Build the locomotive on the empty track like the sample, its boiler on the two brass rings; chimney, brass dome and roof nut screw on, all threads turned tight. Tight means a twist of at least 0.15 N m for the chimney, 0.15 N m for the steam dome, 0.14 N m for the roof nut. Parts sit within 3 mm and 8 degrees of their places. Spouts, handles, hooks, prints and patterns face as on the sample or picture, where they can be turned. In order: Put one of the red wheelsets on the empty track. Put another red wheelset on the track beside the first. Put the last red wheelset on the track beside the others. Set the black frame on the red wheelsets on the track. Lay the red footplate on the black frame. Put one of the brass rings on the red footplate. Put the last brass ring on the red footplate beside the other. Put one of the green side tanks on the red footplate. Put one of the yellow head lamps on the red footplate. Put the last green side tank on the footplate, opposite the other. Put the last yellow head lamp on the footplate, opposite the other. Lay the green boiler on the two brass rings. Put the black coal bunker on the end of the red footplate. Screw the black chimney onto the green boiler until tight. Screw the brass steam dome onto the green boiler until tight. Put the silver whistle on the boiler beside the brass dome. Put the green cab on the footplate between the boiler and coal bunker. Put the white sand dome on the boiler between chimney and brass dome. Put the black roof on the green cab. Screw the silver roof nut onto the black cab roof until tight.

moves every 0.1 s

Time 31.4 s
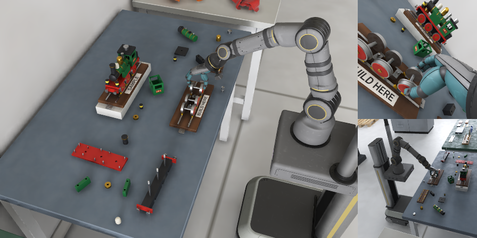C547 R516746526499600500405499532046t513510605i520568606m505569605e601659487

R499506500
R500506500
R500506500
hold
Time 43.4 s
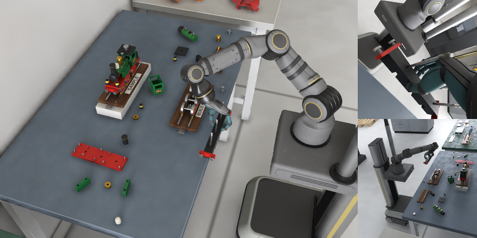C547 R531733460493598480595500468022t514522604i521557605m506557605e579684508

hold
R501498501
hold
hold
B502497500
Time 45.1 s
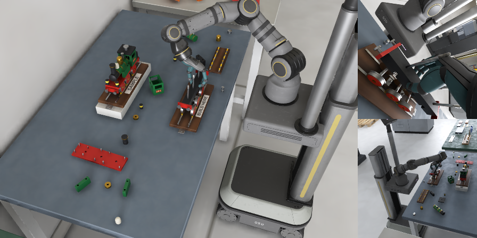C547 R514733517493598480595500468022t514522604i521557605m506557605e562684563

B508489500
hold
hold
hold
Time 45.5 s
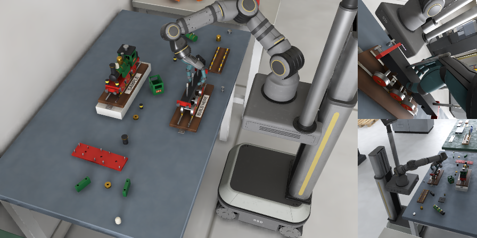C547 R513733518493598480595500468022t514522604i521557605m506557605e561684566

hold
R500505501500499500500
R500511501500497499500
R500513501
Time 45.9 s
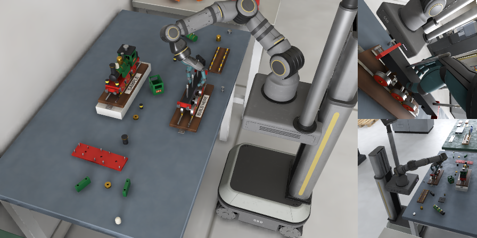C547 R513735519494598480595500470022t514522604i521557605m506557605e561684566

R500511501499497499500
R501507501
R501506501
R501507501
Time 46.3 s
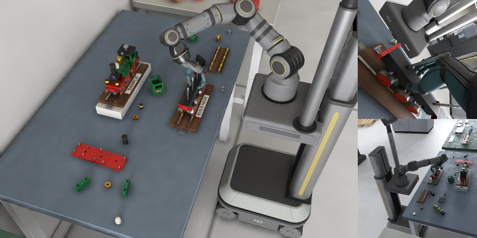C547 R513738519495598480596499472022t514522604i521557605m506557605e560686567

R500508501
R500509501
R500508500
Rt500523492
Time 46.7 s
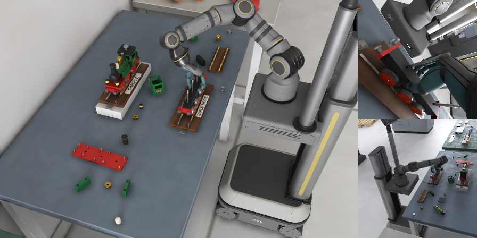C547 R513742519495598480596499472022t514522604i521557605m506557605e559687567

hold
R501499501
hold
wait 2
R500500500
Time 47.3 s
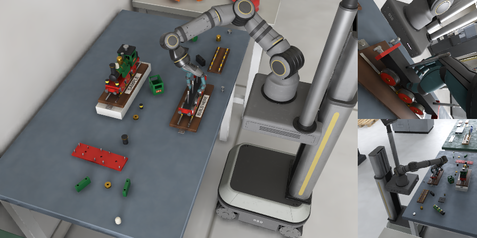C547 R513742519495598480596499472022t514522604i521557605m506557605e559687567

R500502500500501500500
R500505501
R501506501
R501507501
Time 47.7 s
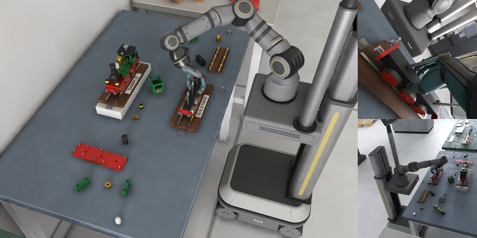C547 R513744519495598480596499471022t514522604i521557605m506557605e559688567

R501507501
hold
hold
R500499500
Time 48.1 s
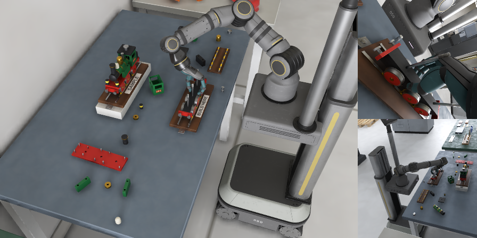C547 R513746519495598480596499471022t514522604i521557605m506557605e559689568

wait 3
R500499501t500512497i499494499m499494498
Rt499500500i500499500m500499500
Rt500499500i500501500m500501500
Rt500499500i500502500m500502500
R500499501t500499500i500502500m500502500
Rt500498500i500503500m500503500
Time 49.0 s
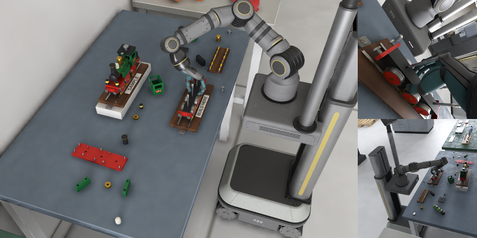C547 R513746519495598480596499471027t514519605i521560605m506559606e558689568

Rt500491500i500508500m500508500
Rt499487500i500513500m500512500
Rt499484500i499516500m500516500
Rt499486500i499513500m500513500
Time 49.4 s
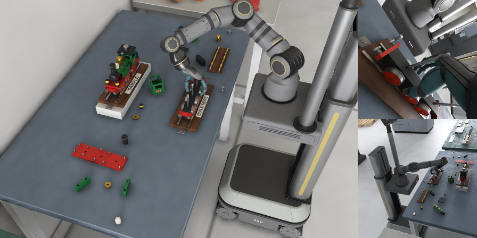C547 R513746519495598480596499471052t513508605i521572606m506572606e558689568

hold
hold
R500494501
R501484501
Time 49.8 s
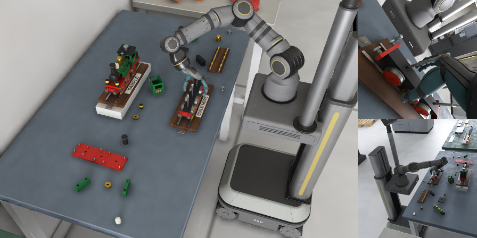C547 R513746519495598480596499471068t512499605i520580606m506579606e558689568

R501472501
R501463501
R500462500
R500469500
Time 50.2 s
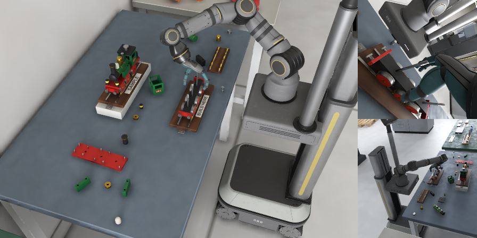C547 R513736519495598480596499471068t512498605i520580606m506579606e560685566

R500484500
R500501500
R500511500
hold
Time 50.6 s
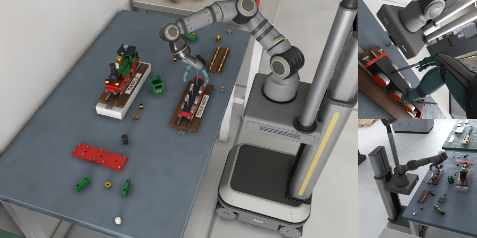C547 R513734519495598480596499471068t512498605i520580606m506579606e560684566

hold
hold
R500500501
hold
hold
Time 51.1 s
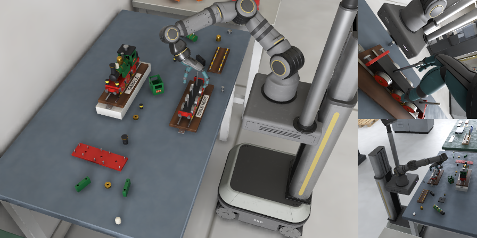C547 R513735519495598480596499471068t512498605i520580606m506579606e560685566

B500505500
B501513500
B501523500
B502533500
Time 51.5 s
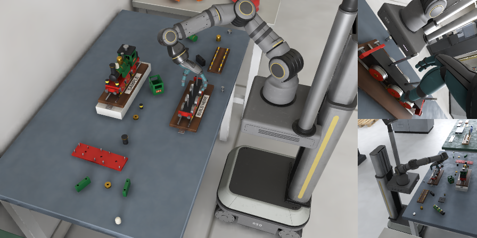C547 R511735513495598480596499471068t512498605i520580606m506579606e558685562

B502542500
B503549500
B503556500
B503562501
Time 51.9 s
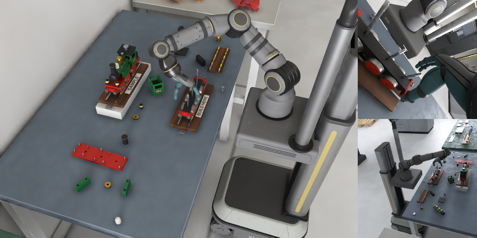C547 R503735493495598480596499471068t512498605i520580606m506579606e551685543

B503566501
B504569500
B504571500
B504572500
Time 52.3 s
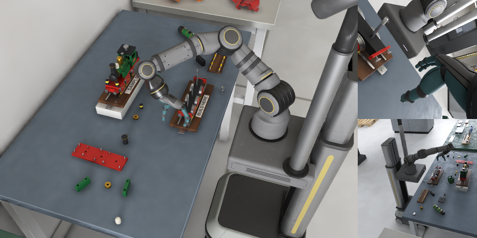C547 R492735465495598480596499471068t512498605i520580606m506579606e540685516

B504571500
B504568500
B503564500
B503560500
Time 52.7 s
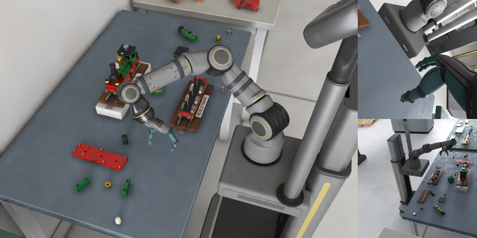C547 R483735442495598480596499471068t512498605i520580606m506579606e530685489

B503554500
B503547501
B502538501
B501529500
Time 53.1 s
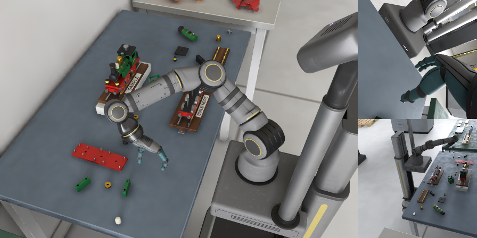C547 R475735421495598480596499471068t512498605i520580606m506579606e522685470

B501520500
B501511500
hold
hold
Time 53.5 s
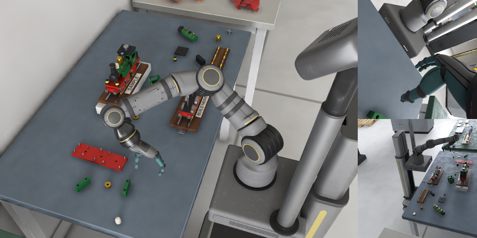C547 R473735418495598480596499471068t512498605i520580606m506579606e520685465

hold
hold
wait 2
R493502505500503500500
R486504509501507500500
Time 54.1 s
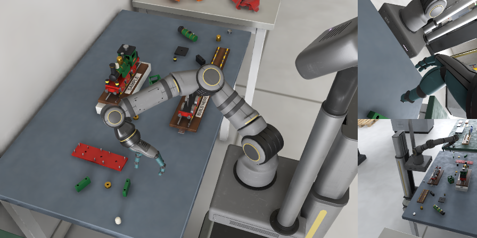C547 R473735418495598480596499471068t512498605i520580606m506579606e520685465

R480505513502513499500
R479506514502518499500
R479505514502521499500
R479506515503523499500
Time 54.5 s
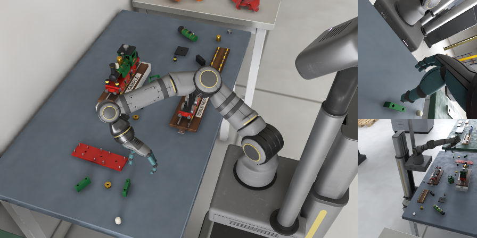C547 R467737422493598483589498455068t512498605i520580606m506579606e518687465

R478505515503524499500
R478506514503524499500
R478505514502524498500
R478506514502524498500
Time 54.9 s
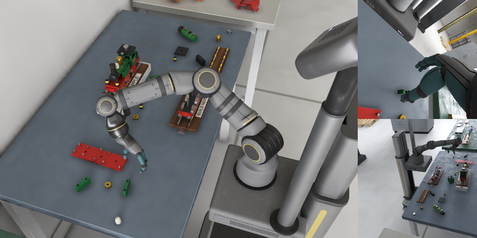C547 R460739426491599488575499433068t512498605i520580606m506579606e518688466

R478506514502524498500
R479506514502524498500
R479505514502524498500
R478505514502524498500
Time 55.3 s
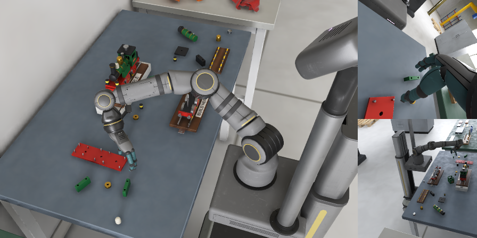C547 R453741431491599493554499416068t512498605i520580606m506579606e517690466

R478505514502524498500
R478506514502524498500
R478506514501524498500
R478506514501524497500
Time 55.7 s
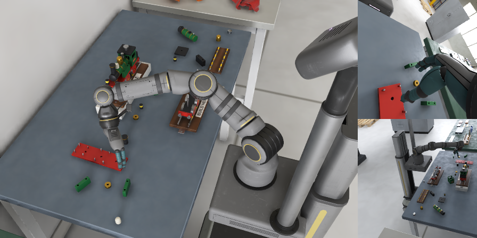C547 R446743435492600497531500405068t512498605i520580606m506579606e516691466

R478505514501524497500
R478505514501524497500
R478505514500524497500
R478506514500524497500
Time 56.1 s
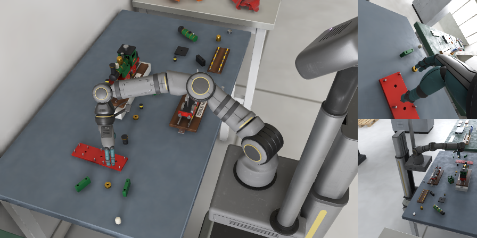C547 R439745440495600499505500400068t512498605i520580606m506579606e515693465

R478506515500524498500
R477506515500524498500
R476506516500524498500
R475507516500522497500
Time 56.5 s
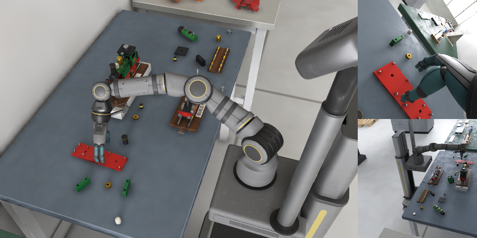C547 R432747444498600500478500402068t512498605i520580606m506579606e513695465

R479511514500516498500
R484515511500510499500
R490513507
hold
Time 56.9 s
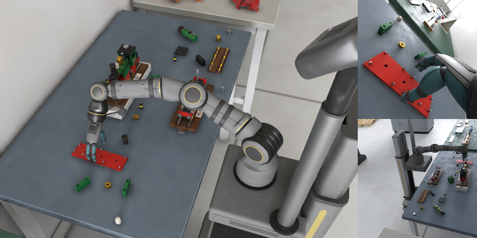C547 R426751448500600500464500407068t512498605i520580606m506579606e509700463

hold
hold
hold
R500506501
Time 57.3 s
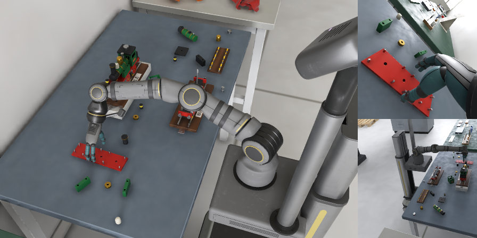C547 R425752448500600500464500407068t512498605i520580606m506579606e509701462

R500513501
R500518501
R501518500
R501516500
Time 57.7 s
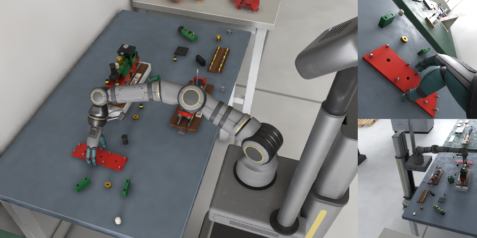C547 R425757448500600500464500407068t512498605i520580606m506579606e509703463

R500513500
R500509501
hold
Rm499501500
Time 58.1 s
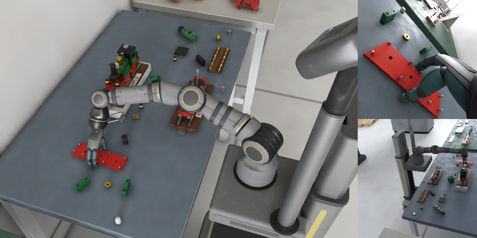C547 R425759448500600500464500407068t512498605i520580606m506580605e509704463

hold
Rm499500500
Rt500503500i500499500m499498500
R500502500t501510501i500496500m499494500
R500501500t501518501i500492501m499490500
R500500500t501521500i500490501m500488500
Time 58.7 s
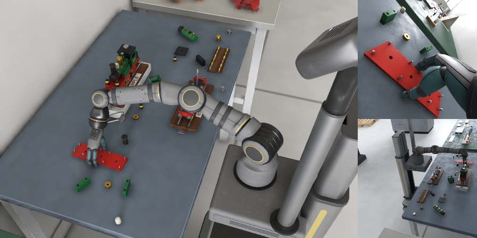C547 R425759449500600500464500407060t513503605i520576606m505575605e509704464

Rt501519499i500491500m500491499
R500501500t501516498m500492499
Rt501516498i499492499m500491499
Rt501517498i499491500m500490499
Rt501518497i499490499m500489498
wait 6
R500494501
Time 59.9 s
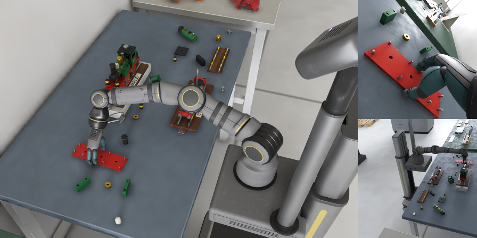C547 R425759448500600500464500407053t513507605i520573605m506572605e509704463

R500483500
R501469500
R503456500t500520498i500491500
R507449505
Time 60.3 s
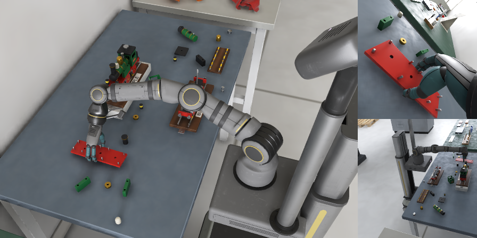C547 R425752448500600500464500407053t513507605i520572605m506572605e509701463

R512447514
R520453526499504500500
R529463537499510500500e535470525
R537474545499516500500e548466532
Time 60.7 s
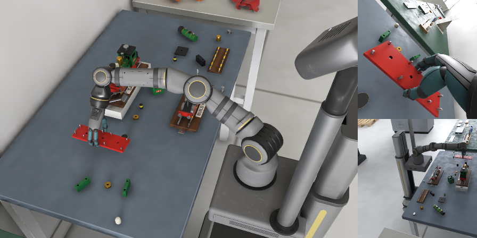C547 R430737455500600500461500408053t512507605i520572605m506572605e515693465

R541482549500521500500
R542486549500523500500
R542489549500525500500
R542489549500525500500
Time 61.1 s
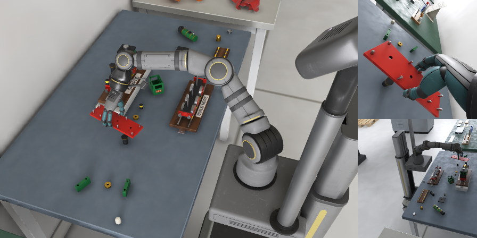C547 R441733468499600500443499418053t512507605i520572605m506572605e532682474

R542489550500526500500
R542489550500525499500
R542490550500525499500t502520498m499489499
R542490550500525499500
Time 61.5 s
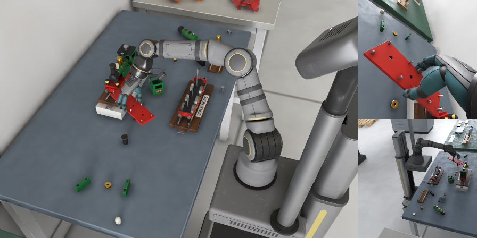C547 R456729486499600500420500440053t512507605i520572605m506572605e547674474

R542489550500526500500
R542489550500526500500
R542489549500526500500
R541489549500525500500
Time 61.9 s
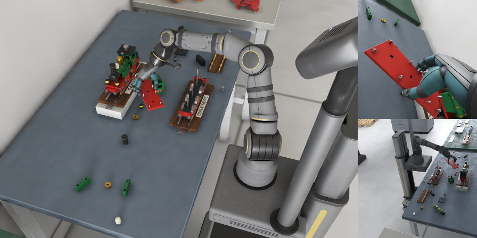C547 R468726500499600500408499462053t513507605i520572605m505572605e557669470

R541489549500525500500
R541489550500525500500
R542490550500526499500
R541489550500526500500
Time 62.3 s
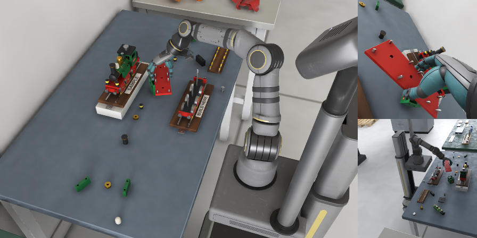C547 R483723518499600500400499492053t513507605i520572605m505572605e563666467

R541489549500526500500
R541489550501525500500e511501500
R542489549501523499500
R538490545500518499500
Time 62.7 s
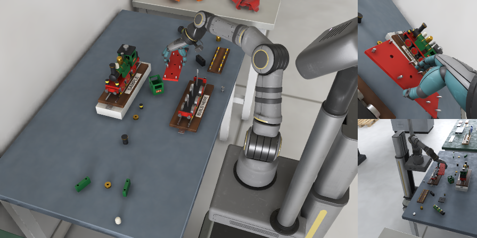C547 R496720533499600500402499520053t513507605i520572605m505572605e566666467

R531491537500512500500
R522494527500507500500
hold
hold
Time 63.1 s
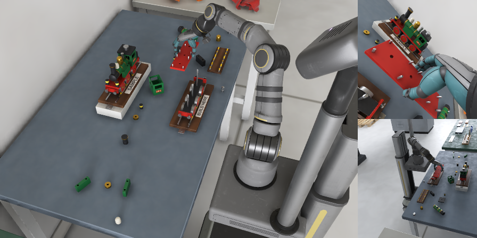C547 R504718543499600500405499530053t513507605i520572605m505572605e567668469

hold
hold
hold
Rt500520498m500489498
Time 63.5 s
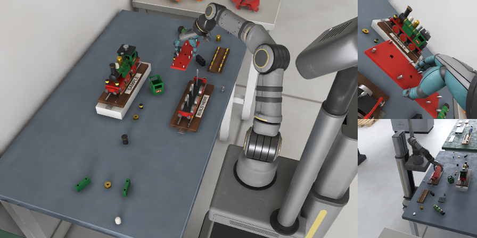C547 R505718544500600500405499531053t513507605i520572605m505572605e567668470

hold
R499499499
hold
hold
hold
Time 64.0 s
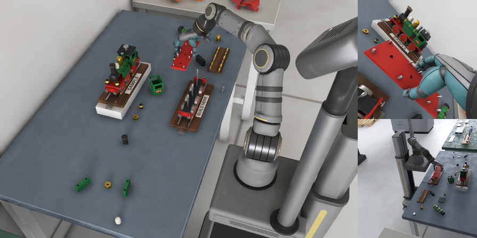C547 R504718544500600500405499531053t513507605i520572605m505572605e567668469

B499501500
B495508500
B488520500
B481534500
